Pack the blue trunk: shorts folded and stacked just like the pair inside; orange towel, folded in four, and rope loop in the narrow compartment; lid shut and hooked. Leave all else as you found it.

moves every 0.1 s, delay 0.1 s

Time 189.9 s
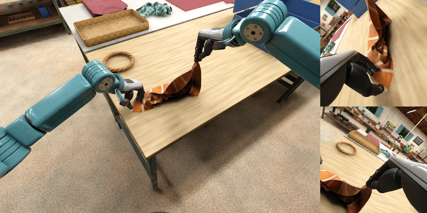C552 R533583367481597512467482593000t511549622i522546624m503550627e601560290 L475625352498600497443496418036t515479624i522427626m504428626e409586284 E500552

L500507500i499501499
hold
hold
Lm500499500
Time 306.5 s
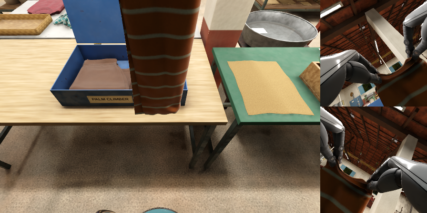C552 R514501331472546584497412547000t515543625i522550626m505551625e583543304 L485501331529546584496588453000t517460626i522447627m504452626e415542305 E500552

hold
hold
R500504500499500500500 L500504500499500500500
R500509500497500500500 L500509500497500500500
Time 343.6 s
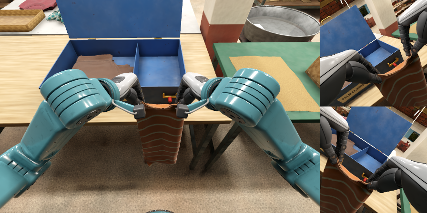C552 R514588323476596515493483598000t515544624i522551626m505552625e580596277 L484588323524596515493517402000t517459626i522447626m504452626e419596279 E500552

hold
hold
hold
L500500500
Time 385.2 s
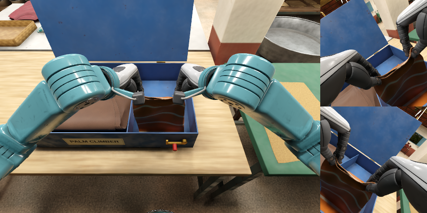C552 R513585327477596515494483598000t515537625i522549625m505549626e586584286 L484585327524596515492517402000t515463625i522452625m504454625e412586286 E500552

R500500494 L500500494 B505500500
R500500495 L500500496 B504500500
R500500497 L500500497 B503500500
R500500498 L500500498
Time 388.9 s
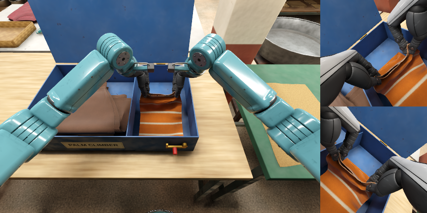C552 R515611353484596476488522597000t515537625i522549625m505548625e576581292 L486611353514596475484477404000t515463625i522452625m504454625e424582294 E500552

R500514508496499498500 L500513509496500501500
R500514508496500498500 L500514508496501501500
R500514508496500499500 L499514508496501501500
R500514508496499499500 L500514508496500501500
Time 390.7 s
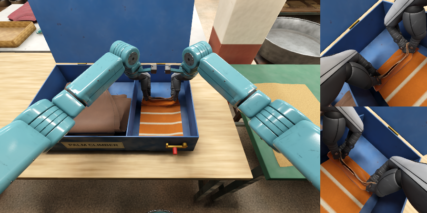C552 R515625361488592462487536592000t515537625i522549625m505548625e565578296 L486625361511592462484464408000t515462625i522452625m504454625e435578298 E500552

R501505507 L499505507499500501500
R501505508 L500505508
R501505508500500499500 L500505508
R501505508 L499505508500500500500
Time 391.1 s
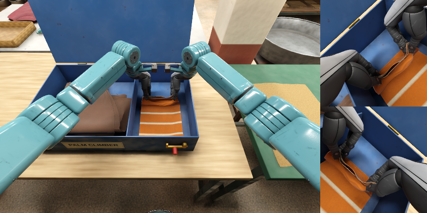C552 R515627363488591461487537592000t515537625i522549625m505548625e562576298 L486627364510591461484462409000t515462625i522452625m504454625e438576299 E500552

R500505507 L499505507
R501505506 L499505507
R501505505 L499505506
R501504505 L500504504
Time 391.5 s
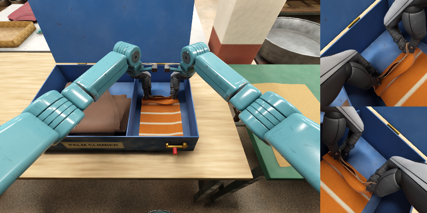C552 R515629366489591461487537592000t515537625i522549625m505548625e558574299 L486629367510591460484462409000t515462625i522452625m504454625e442573300 E500552

R501503504 L499502503
L499501502
hold
hold
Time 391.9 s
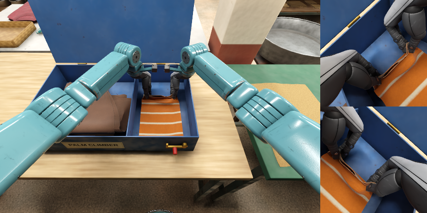C552 R515631368488591461487537592000t515537625i522549625m505548625e556573299 L486631368510591461484462409000t515462625i522452625m504454625e444572301 E500552

hold
R501499500502500500500t505538480i496475486m501488493 L499499501502500500500t505461479i496524486m501511493
R501499500504500500500t503520491i499493496m500500497 L499498501504500499500t503479490i498508495m500498497
R501499500504500501500t501497499i499511500m500513500 L499498500505500499500t501502498i499489500m500484500
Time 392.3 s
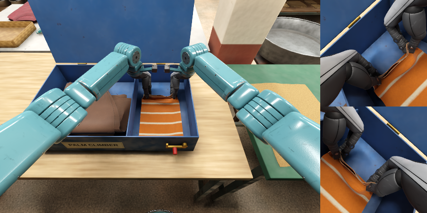C552 R515630368488592463487536593000t515538624i522549625m503548625e557573299 L486631368510592462484464408000t515462625i522451625m504454625e443572301 E500552

R501499500504500501500t500488500i499518501m501515500 L499499500505500500500t500512500i499485500m500480501
R501498501505500501500t500485500i499518499m501518500 L500499500504500500500t500515501i500483500m500482501
R500498501505500501500t500489501i500511500m500510501 L501498500504500499500m500491500
R499499500505500501500t500497500i500503499m500504500 L501499500505500499500t500504500i500495500m500498500
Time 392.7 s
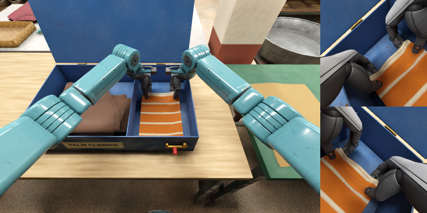C552 R515630368487594469487529595025t515527624i521567625m504566625e561576298 L486630369511594468484470406024t515472624i521434625m504433625e439576299 E500552

R499499500504500501500i500499500 L500499500505500499500i500501500
R500499500503500500500t500501500m500499500 Li500502500
L500500500i500501500
hold
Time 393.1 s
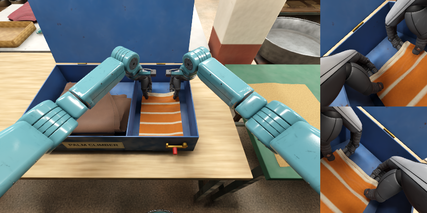C552 R515630369487596474487524596027t515526624i521568625m504568625e564579296 L486630369512596473484476404027t515474624i521433625m504432625e436579297 E500552

hold
hold
R500500501501500500500 L500500501501500500500
R500500502502500501500 L500501502503500499500
R500501503504500501500 L499501503505500499500
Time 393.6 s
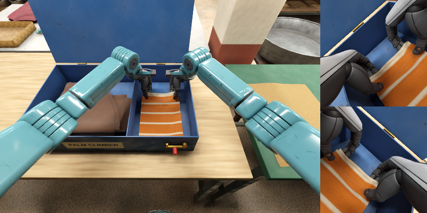C552 R515630369487596475487523596026t515526624i521568625m504567625e564579296 L486630370513596475483477404027t515474624i521433625m504432625e436579297 E500552

R500501504506501501500e508503497 L500501503506499499500
R501501504508501501500 L500501504507499499500
R501501505508501501500 L500502505508499499500e491505496
R500502505508501501500 L499501506508499499500
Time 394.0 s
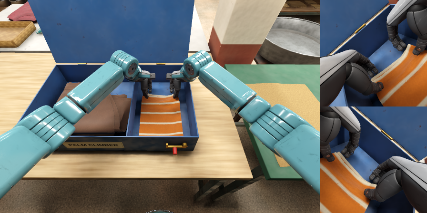C552 R515630371485598484487514598026t515526624i521568625m504567625e567580295 L486630371514598483484486402027t515474624i521433625m504432625e434581296 E500552

R500502506509501501500 L499501506508499498500
R500501506509501501500 L501501506509499498500
R501501506508501502500 L500501506509499499500
R500500507508501502500 L499501507509499499500
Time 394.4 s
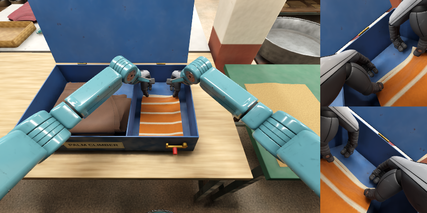C552 R515631374484599496489502599026t515526624i521568625m504567625e569583292 L486631374516599496485498401027t515474624i521433625m504432625e431583294 E500552

R500501508509501501500 L499501508508499498500
R500500510509501501500 L500499510508500498500
R500498511508500501500 L500497511508500499500
R500496508507500501500 L500496507507500499500
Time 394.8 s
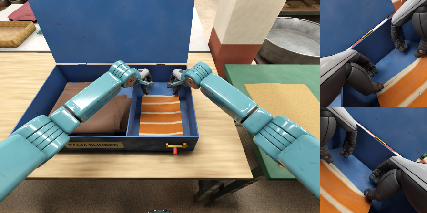C552 R515631378482598509490489599026t515526624i521568625m504567625e570585291 L486630379519598508486510402027t515474624i521433625m504432625e430586292 E500552

R500494503505500501500 L501494503505500499500
R501490500503500501500 L500490500504500499500
R500486499503500501500 L500486499503500499500
R500483498 L499483499502500499500
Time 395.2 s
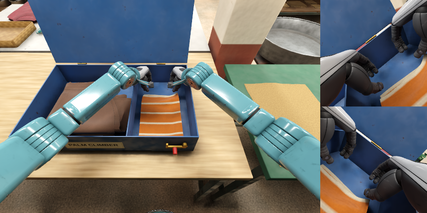C552 R515627380481597515490483598026t515526624i521568625m504567625e571586290 L486627380520597515486518403027t515474624i521433625m504432625e429587291 E500552

R500481498502500501500 L500481499502500499500
R500480499502500501500 L500480498502500499500
R500481498502500501500 L500481498502500499500
R500482498502499501500 L499483498502501499500
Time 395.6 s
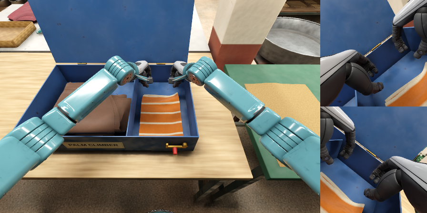C552 R515619379479596518490479597026t515526624i521568625m504567625e573586290 L486619379521596518487521403027t515474624i521433625m504432625e426586291 E500552

R501484498502499501500 L500484498502501499500
R501485497502499501500 L500484497502500500500
R501485496502500500500 L499485496502500500500
R502485495502500500500e509496500 L498485495502501499500
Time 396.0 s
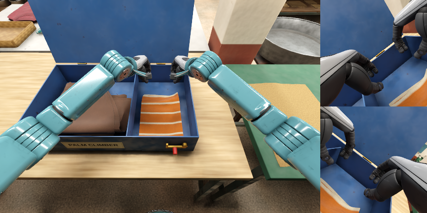C552 R515612378478595521489476596026t515526624i521568625m504567625e576585289 L486612378522595521486524404027t515474624i521433625m504432625e424585291 E500552

R502485494502499501500 L497486494502501499500
R503486494502499501500 L497486493502500499500
R503486493502500501500 L497486493502500499500
R503486492502500501500 L497485493502501499500e490497499
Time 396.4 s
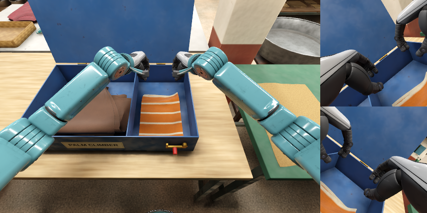C552 R516606376477594524489473596026t515526624i521568625m504567625e579584289 L485606376524594524486527405027t515474624i521433625m504432625e421586290 E500552

R503486492502499500500 L497486492e490496499
R504488493502499500500 L497488492501501500500
R503489493 L497489493502500500500
R502492494 L497492495
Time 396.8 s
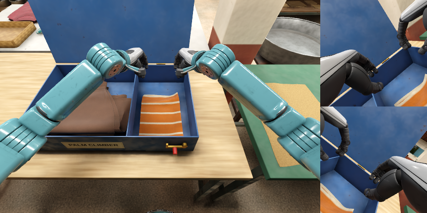C552 R518601373476593527489470595026t515526624i521568625m504567625e583584288 L484601373525594525485530406027t515474624i521433625m504432625e417585290 E500552

R502494496501500500500 L498494497501500499500
hold
hold
hold
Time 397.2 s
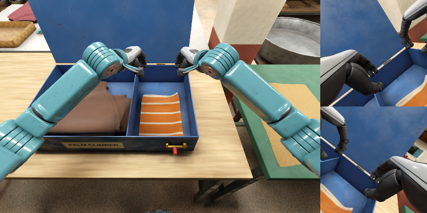C552 R518599371476593528489469594026t515526624i521568625m504567625e584584287 L483598372525593527486531406027t515474624i521433625m504432625e416585289 E500552

R502499498t500494500i500506500m500506500 L497499499500500501500t500506500i500494500m500494500
R506497494t500488500i500512500m500512500 L493498497500499501500t500511500i500488500m500488500
R511496490t500484500i500515500m500516500 L489498496500498501500t500515500i500484500m500484500
R515495487501501499500i500511500 L485498495500497501500m500489500
R518494485501502498500 L482496494500497502500t500507500
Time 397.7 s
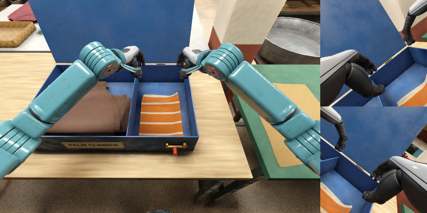C552 R521598369476593528489469594048t515516624i521578625m504579625e587584286 L480598371524593527487531406047t515484624i521422625m504421626e414585288 E500552

R520493483501502498500 L479496493500496503500
R521493482501501499500 L478496493500496503500
R521494481501501499500 L479496493500496502500
R521493482501501498500 L479495493500496502500
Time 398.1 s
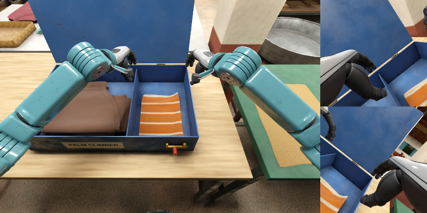C552 R529595362479593530490467594060t515509624i521584625m504584625e595584281 L472596368519594529490531405060t515491624i521416625m504416625e408585286 E500552

R521493482501501498500 L478496493500496502500
R521493482501501498500 L478496494500496502500
R520493481501502499500 L479496493500496502500
R520493481501502499500 L479495493500496503500e485494494
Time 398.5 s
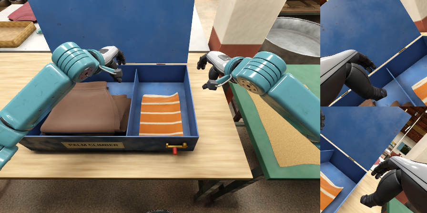C552 R538592354482593532491466593060t515509624i521584625m504584625e603583274 L462595366515594530495531405060t515491624i521416625m504416625e403584282 E500552

R521493482501501498500e523489484 L478496493500496503500
R521493482501501498500 L478495493500496502500
R521493482501501498500 L479496493499496502500
R519493483501501499500 L481496494500496502500
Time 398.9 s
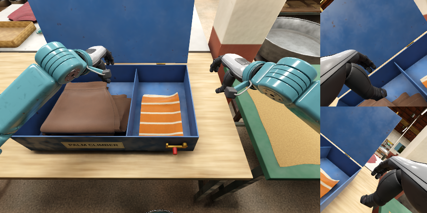C552 R546589346484593535492464593060t515509624i521584625m504584625e612579267 L453593363510595531500531405060t515491624i521416625m504416625e397582279 E500552

R516495486501501499500 L484497495500497502500
R512496490 L487498496500497502500
R508497493500501499500 L491498497
R504499496 L495499499
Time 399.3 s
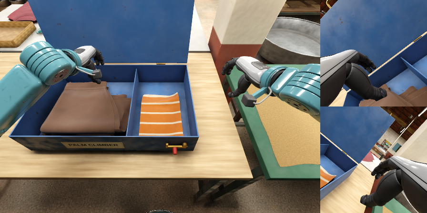C552 R553586340486592536493463592060t515509624i521584625m504584625e619575260 L446591360506595531503531405060t515491624i521416625m504416625e393581277 E500552

hold
hold
hold
B500501500
B500505500
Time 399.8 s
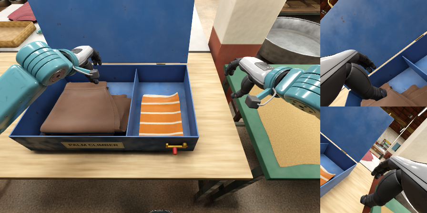C552 R554586339487592536493463593060t515509624i521584625m504584625e620574259 L444591360506595531504531405060t515491624i521416625m504416625e392581276 E500552

B500510500
B500516500
B501521500
B501526499
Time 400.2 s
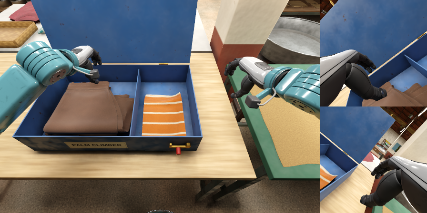C552 R554586339487592536493463593060t515509624i521584625m504584625e620574259 L444591360505595531504531405060t515491624i521416625m504416625e392581276 E500552

B501531499
B501536500
B501541500
B501545499
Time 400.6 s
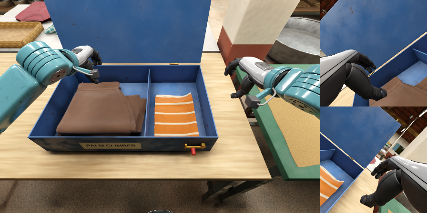C552 R554586339487592536493463593060t515509624i521584625m504584625e620574259 L444591360505595531504531405060t515491624i521416625m504416625e392581276 E500552

B501549499
B501552499
B501556499
B501560499
